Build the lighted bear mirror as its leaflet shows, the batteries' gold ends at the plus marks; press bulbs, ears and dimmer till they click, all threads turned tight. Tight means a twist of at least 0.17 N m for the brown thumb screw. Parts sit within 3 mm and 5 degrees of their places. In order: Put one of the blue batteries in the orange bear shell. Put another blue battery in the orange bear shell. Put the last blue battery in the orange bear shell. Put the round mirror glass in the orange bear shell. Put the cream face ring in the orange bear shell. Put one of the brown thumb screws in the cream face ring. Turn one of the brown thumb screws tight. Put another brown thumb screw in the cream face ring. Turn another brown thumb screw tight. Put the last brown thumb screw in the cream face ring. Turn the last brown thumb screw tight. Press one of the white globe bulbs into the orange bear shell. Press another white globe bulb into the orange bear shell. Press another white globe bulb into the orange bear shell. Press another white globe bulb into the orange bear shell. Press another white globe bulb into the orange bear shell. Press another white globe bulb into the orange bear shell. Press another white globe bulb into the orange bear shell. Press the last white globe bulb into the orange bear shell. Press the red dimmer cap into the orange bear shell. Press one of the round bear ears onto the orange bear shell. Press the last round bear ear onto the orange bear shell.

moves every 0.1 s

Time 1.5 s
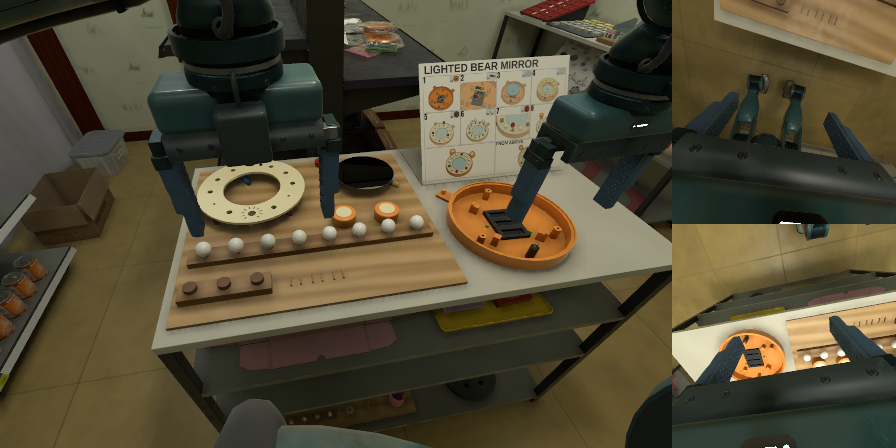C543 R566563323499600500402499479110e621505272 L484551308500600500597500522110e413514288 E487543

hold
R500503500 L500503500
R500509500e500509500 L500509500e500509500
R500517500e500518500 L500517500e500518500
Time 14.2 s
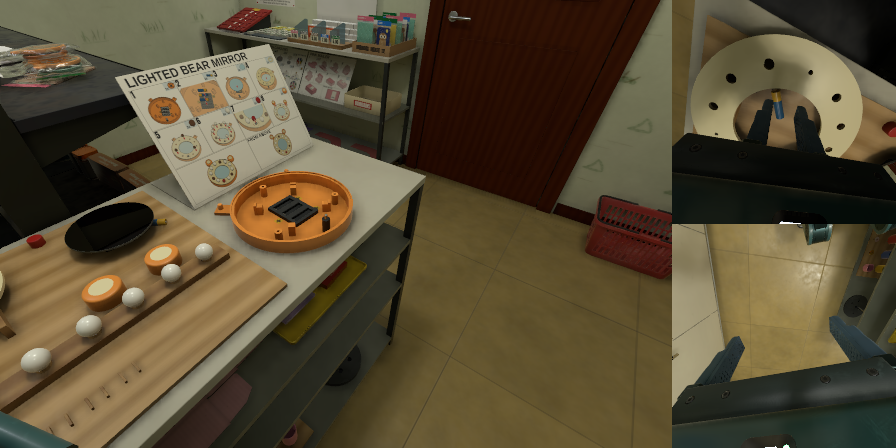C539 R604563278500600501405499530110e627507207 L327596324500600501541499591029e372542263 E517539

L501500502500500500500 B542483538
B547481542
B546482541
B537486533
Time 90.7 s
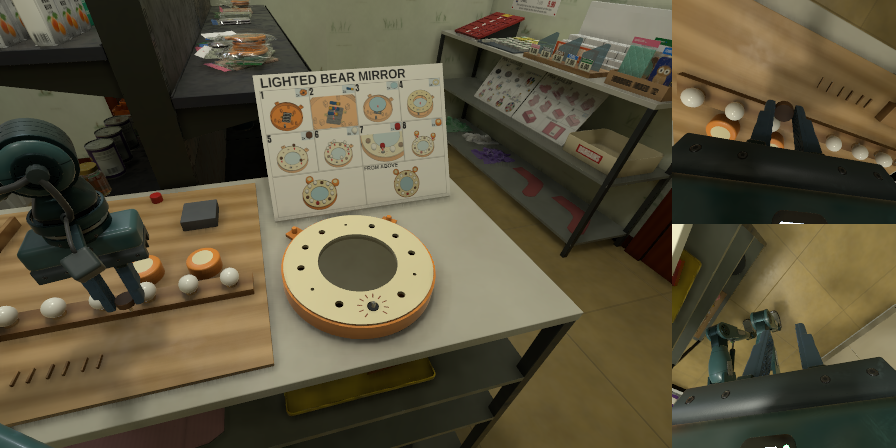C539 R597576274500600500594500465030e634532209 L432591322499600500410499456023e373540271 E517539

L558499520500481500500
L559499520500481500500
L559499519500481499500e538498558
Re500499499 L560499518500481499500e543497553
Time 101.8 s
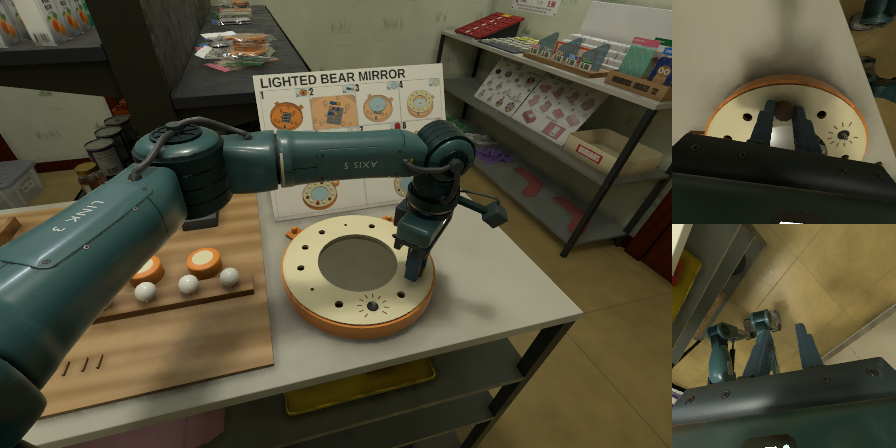C539 R597576274500600500594500465030e634532209 L534600344500600500435500424024e461544327 E517539

L500500500500558500500
L500500500499559500500
L500500499499559500500
L500500499500558499500
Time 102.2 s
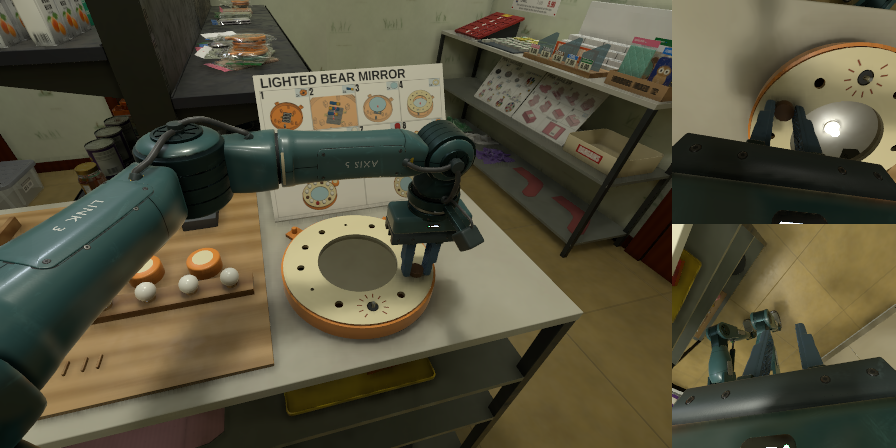C539 R597576274500600500594500465030e634532209 L534600344500600499400500500024e461544327 E517539

L500500499500558499500
L500500499499558500500
L500500500499558500500
L500500500499559500500
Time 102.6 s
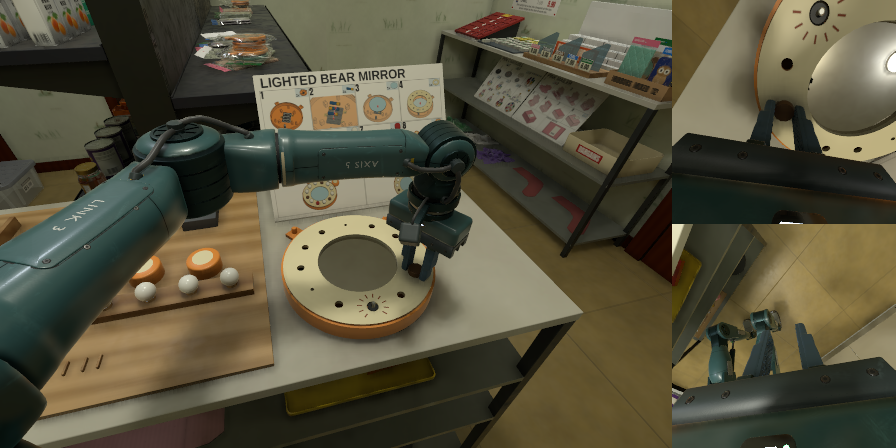C539 R597576274500600500594500465030e634532209 L534601344500600499435500576024e461544327 E517539

L499500500500559499500
L499500500499559499500
L499500500499558500500
L499500500500559500500
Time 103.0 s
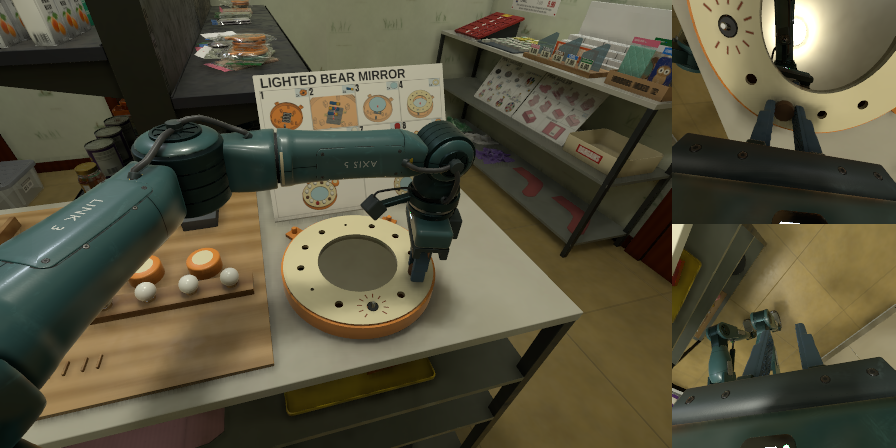C539 R597576274500600500594500465030e634532209 L534601344500600500517500598024e461544327 E517539

L499500500500558500500
L499500500500558500500
L499500500500558500500
L500500500500559500500
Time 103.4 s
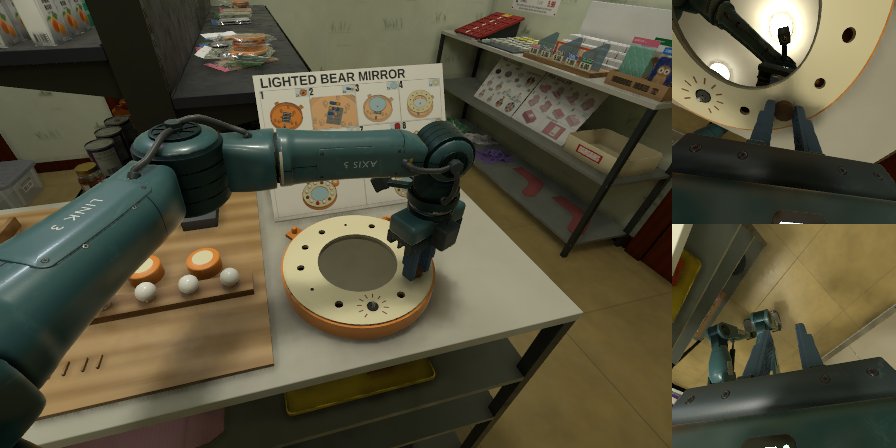C539 R597576274500600500594500465030e634532209 L534601343500600500586500551024e461544327 E517539

L500500500500559500500
L500500500500559500500
L500500500500558500500
L500500500499558500500
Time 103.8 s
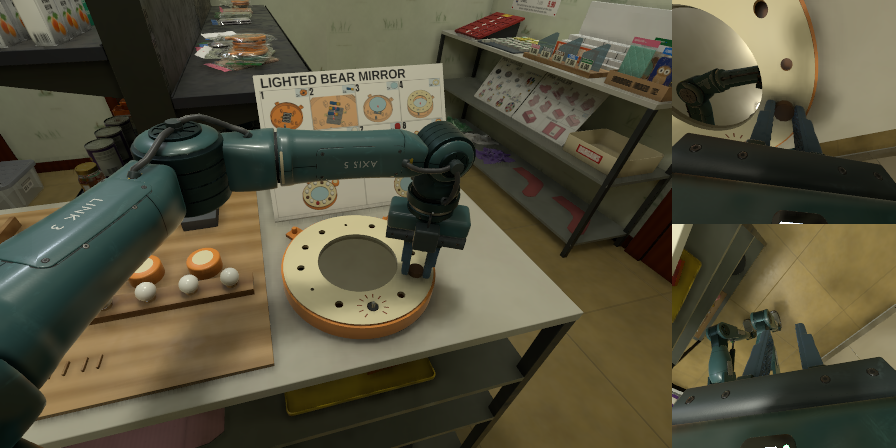C539 R597576274500600500594500465030e634532209 L534601343500600500594500466024e461543327 E517539

L500500500499558500500
L500500500500559500500
L500500500500546499500
L500499500500523499500
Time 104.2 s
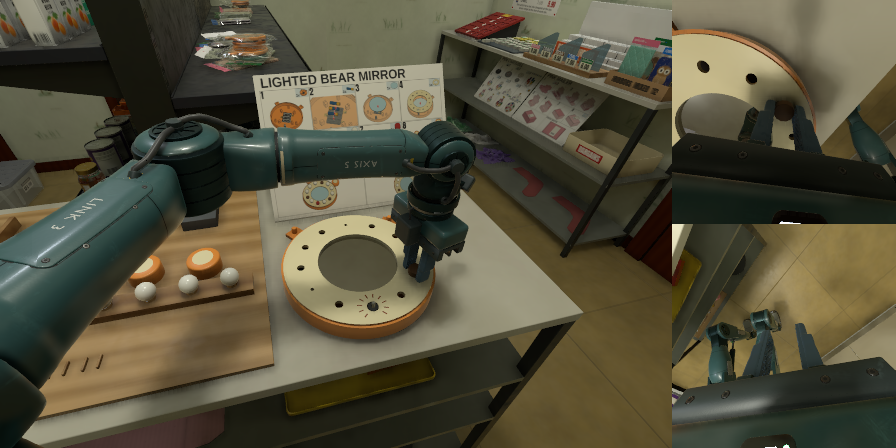C539 R597576274500600500594500465030e634532209 L534601343500600500542500409024e461543327 E517539

hold
hold
hold
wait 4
L500498500500500500510
